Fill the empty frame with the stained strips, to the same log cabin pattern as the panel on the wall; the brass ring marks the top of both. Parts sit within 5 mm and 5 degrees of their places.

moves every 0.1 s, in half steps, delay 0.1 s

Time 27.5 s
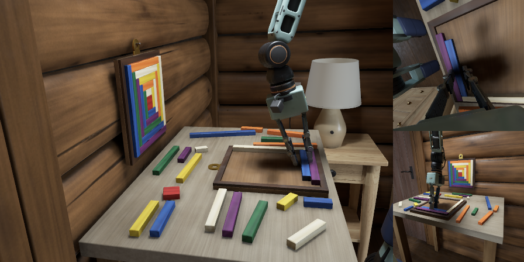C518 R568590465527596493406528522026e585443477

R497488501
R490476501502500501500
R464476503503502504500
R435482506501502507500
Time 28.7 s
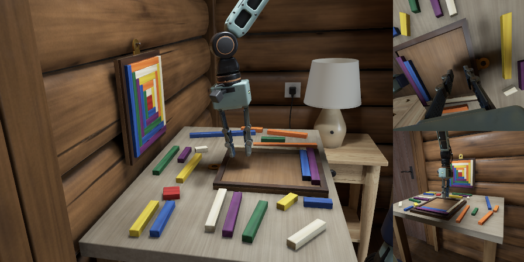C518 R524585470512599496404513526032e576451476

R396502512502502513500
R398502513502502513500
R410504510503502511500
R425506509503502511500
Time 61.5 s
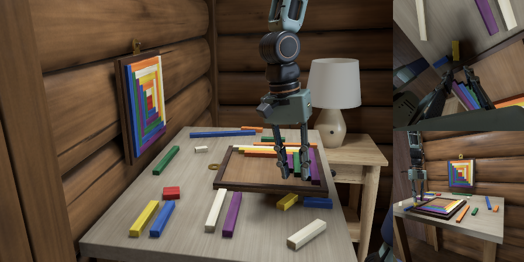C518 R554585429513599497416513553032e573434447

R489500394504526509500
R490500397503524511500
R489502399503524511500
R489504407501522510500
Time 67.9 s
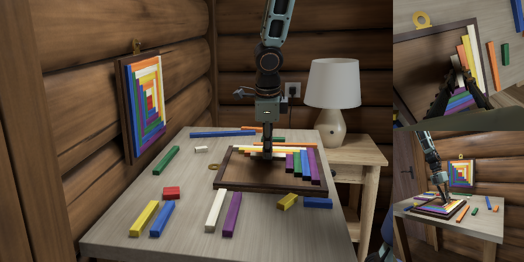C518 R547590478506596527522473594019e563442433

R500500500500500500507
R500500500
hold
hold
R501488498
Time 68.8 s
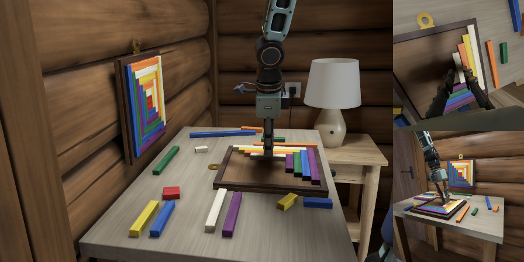C518 R548586474506597525522474594026e566438432

R519496410487500502506
R518500408487500502500
R520500404487500502500
R520500404487500502500
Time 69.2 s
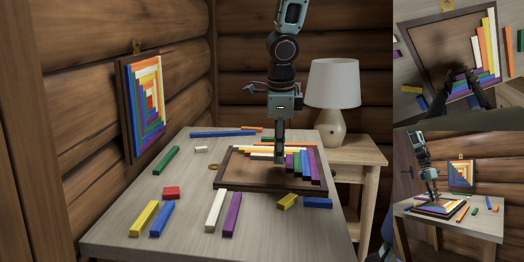C518 R552585456503598517522482596032e570433427

R519502406486500501500
R519502406485500503500
R520502408486500504500
R518504416487500502500
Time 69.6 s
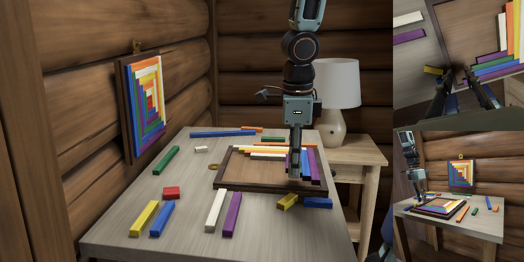C518 R556585435501600508523492597032e573430423

R514506428488500501500
R510508453493500501500
R506510472495500502500
R503508486
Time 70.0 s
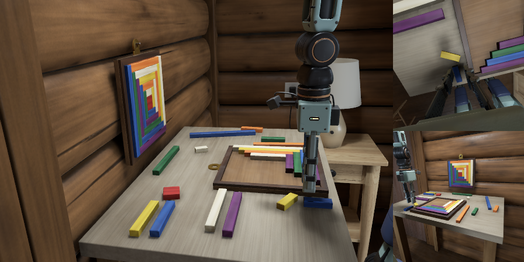C518 R559586420500600501523499597032e574430419

hold
hold
hold
R500512500
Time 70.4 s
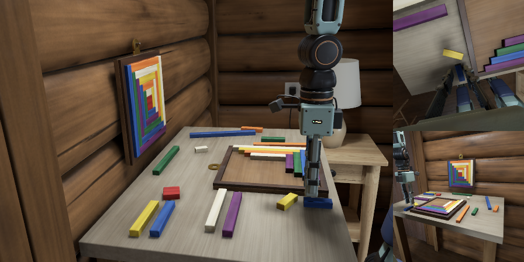C518 R560587418499600500523500597032e573431420

R500522500
R500526500
R500522500
R500516500
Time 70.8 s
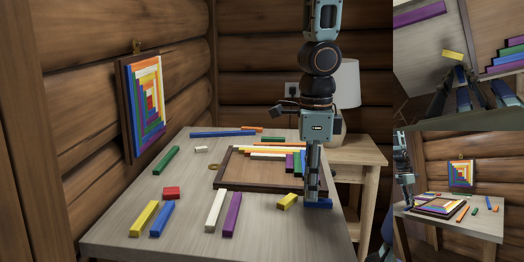C518 R560591418500600500523500597032e569434419

R500510500
hold
hold
R500500500500500500482
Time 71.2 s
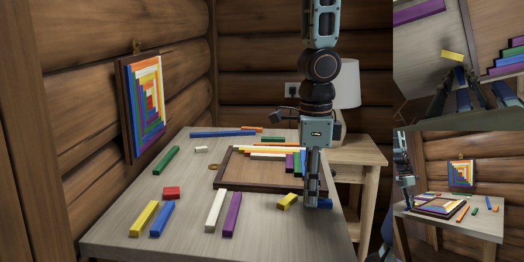C518 R560594418499600500523500597032e567436419

hold
hold
hold
hold
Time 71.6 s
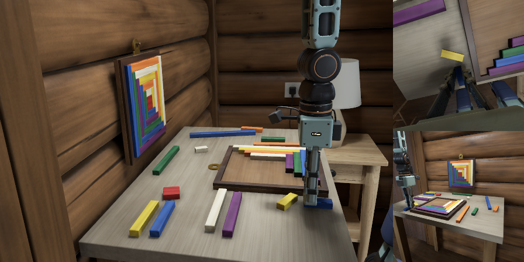C518 R560594418499600500523500597019e567436419

hold
R500498500500500500494
R500486500
R501472503500498500500
R499464511499488497500
R496462520498480495500
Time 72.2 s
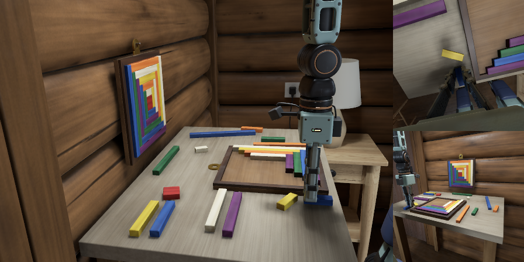C518 R560591418499600500522500598019e570433420

R494470528498472495500
R494480533498466495500
R494488536497464494500
R493494537497464494500
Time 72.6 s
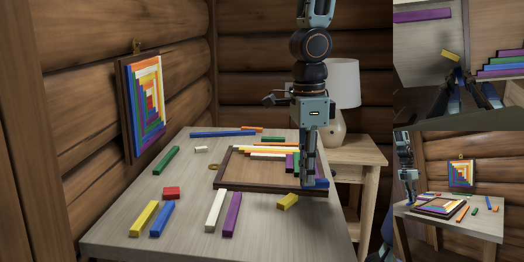C518 R559584424503600499502501600019e575428427

R492496536496466495500
R493498535496466495500
R493500535496464495500
R494500536497466494500
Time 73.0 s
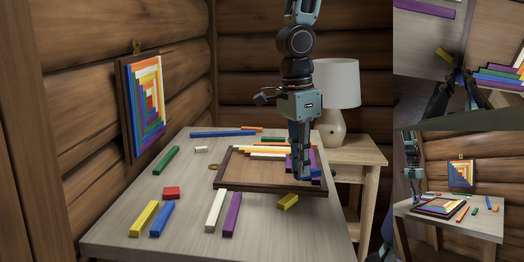C518 R557583433508600497472505596019e576430441

R493500535496466495500
R493500535496466495500
R494500536496466495500e507514549
R493500535494464494500e509514550
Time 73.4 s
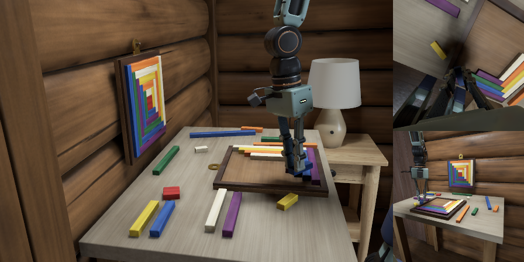C518 R556583440513599497452509587019e577431447

R494500536493464496500e507514545
R493502535493466496500e505514541
R493500535493466496500e506516540
R494502536491466495500e507518538
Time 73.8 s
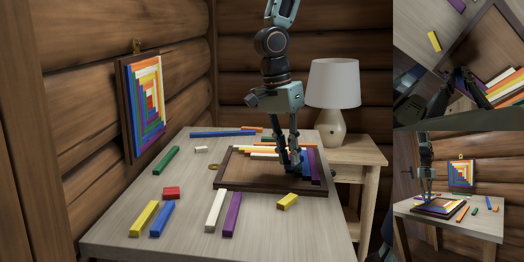C518 R554583447517599496431515571019e578434458

R494502536491466495500e508518536
R493502535491466495500
R493502535493466496500
R494502533490466497500
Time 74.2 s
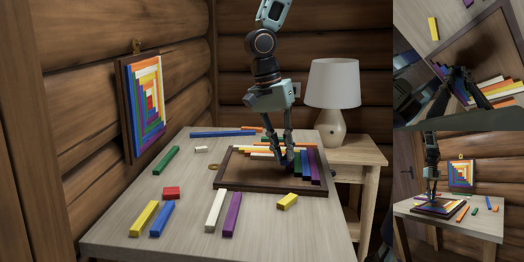C518 R553583455522597495416522549019e580439466

R495502529490470497500
R495504527493476496500
R497506519496482498500
R499506511498488499500
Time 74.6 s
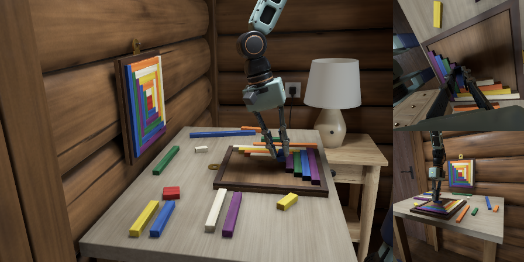C518 R552584462526596494408527528019e581443473

R499504506
hold
R500500500500500500500
hold
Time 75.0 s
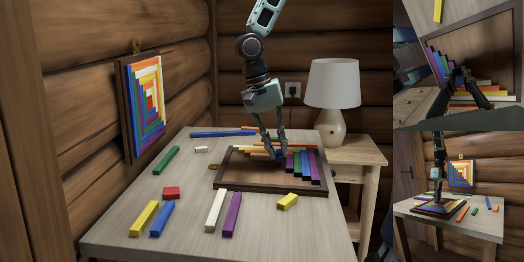C518 R551585463527596494406527522019e581444474

hold
R498510499
R498522499498500499500
R500524500
R504520502
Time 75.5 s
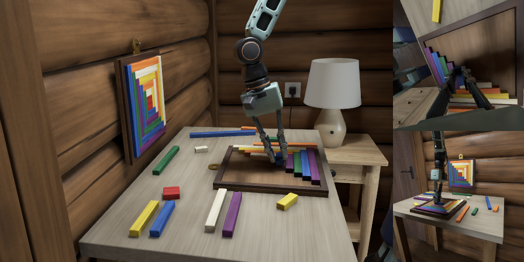C518 R551588463527596493407528522019e579446474

R507512504
R509508505
hold
R499500502
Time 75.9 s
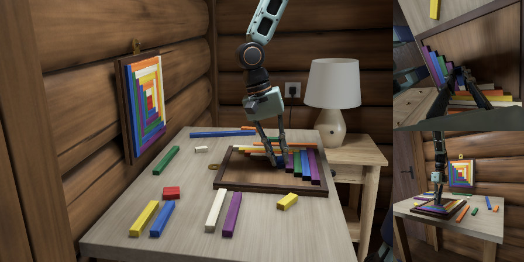C518 R553590464527596493407528522019e579448475

R496500500
R497500501500500500510
R500500500500500500507
R500500500
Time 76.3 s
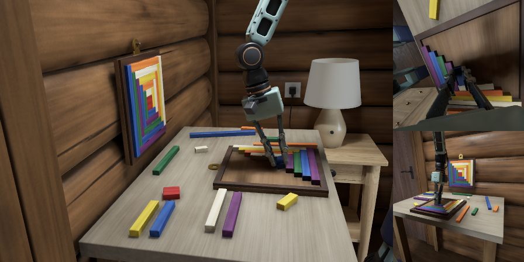C518 R552590464527596493407528522023e578448475

hold
R498498499
R498488499
R499478493502502501500
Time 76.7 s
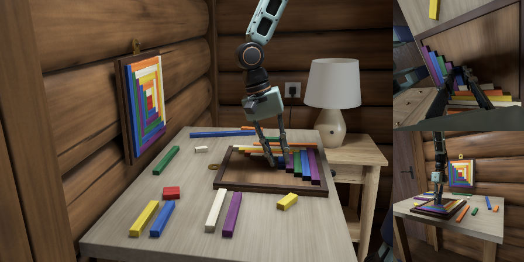C518 R552590464527596493406528522026e579448475

R499476472504510505500
R495482447507518508500
R493490428508522511500
R492494418508526514506
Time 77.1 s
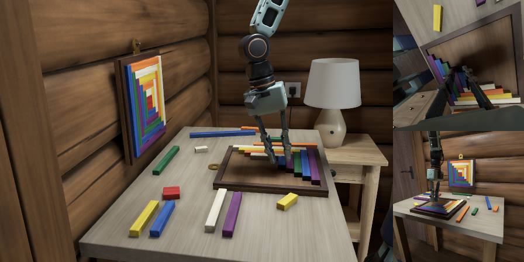C518 R551586456522597495408523531026e579442470

R491498416508528514500
R492500414508530514500
R492502414506530515500
R491502416504528514500
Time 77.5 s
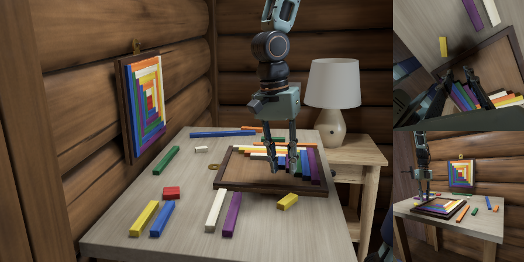C518 R549585438511599498415510551032e575436454

R493504425505524512500
R493506437503522511500
R497508455502516508500
R498508474502510505500
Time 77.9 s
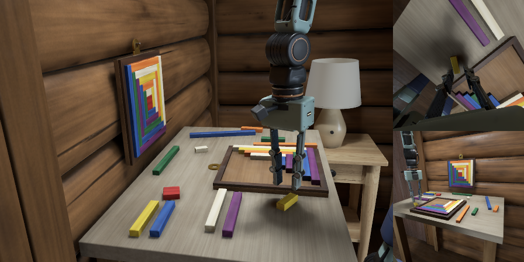C518 R548586422501600499425501566032e572433435

R498506487
hold
hold
hold
